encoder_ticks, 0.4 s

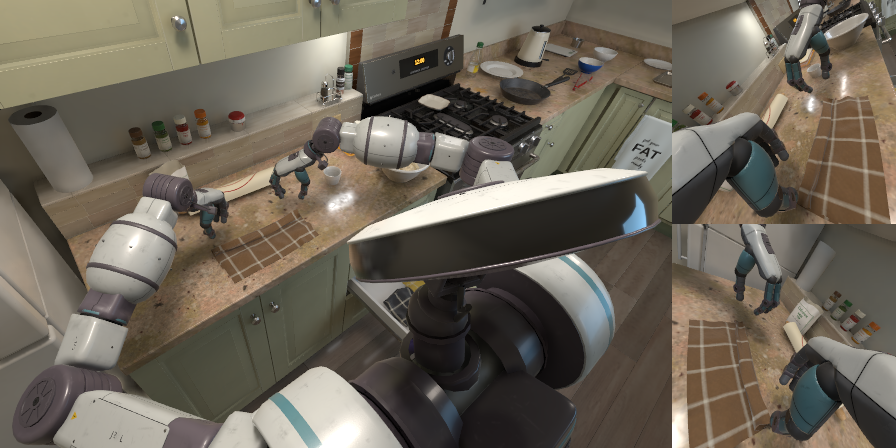R joints 100 53 -82 94 87 -53 -5, 787 -214 1032, 0 -1 -100, 70 71 0, 45, tips 21 25 153, 30 90 154, 6 90 154. L joints 83 34 -57 94 66 -69 2, 790 50 1034, 1 0 -100, -67 74 -1, 45, tips 21 -25 153, 30 -91 155, 6 -91 154. Torso joints 503. Base. Camera 6 254 1796, 54 -46 -71, -62 -79 4
3181,2650,1111,3121,3033,1445,1987,45,21,25,153,30,90,154,6,90,154,2989,2438,1396,3118,2803,1260,2069,45,21,-25,153,30,-91,155,6,-91,154,503,0,0,2048

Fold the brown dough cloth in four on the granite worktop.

3163,2663,1135,3128,3137,1409,1802,44,21,25,153,30,90,154,6,90,154,2988,2454,1394,3132,2906,1251,1920,45,21,-25,153,30,-91,155,6,-90,154,503,0,0,2048
